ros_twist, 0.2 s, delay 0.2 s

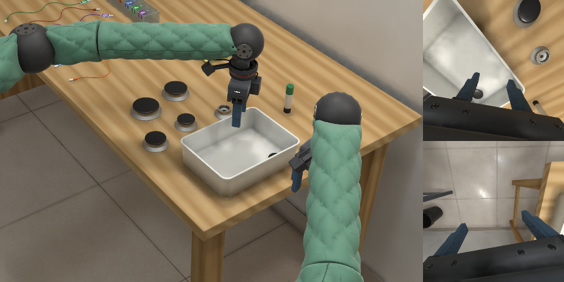R 736 -502 184, 0 0 -100, 0 100 0, 110. L 934 -140 100, 0 0 -100, 89 45 0, 56. Camera -206 -969 1150, 61 49 -63, 65 -76 4

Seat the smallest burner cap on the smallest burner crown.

right_twist: {linear: {x: 0.003, y: -0.001, z: -0.002}, angular: {x: 0.00, y: 0.00, z: 0.00}}
right_gripper: {position: 0.110}
left_twist: {linear: {x: 0.029, y: -0.162, z: -0.007}, angular: {x: 0.00, y: 0.00, z: 0.16}}
left_gripper: {position: 0.056}
